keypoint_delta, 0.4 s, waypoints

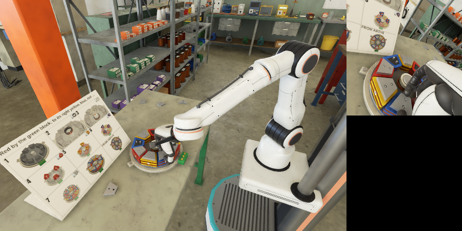R -39 610 561, -5 100 0, -42 -2 91, 19, tips 24 38 154, 26 93 156, 9 64 89, -15 61 79, -31 59 72. Base. Camera 660, 0 58 81, 100 0 0

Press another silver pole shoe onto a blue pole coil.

R501512500494500514507501486t502521492i502480490m500500500r500501500l501499500 B500500500
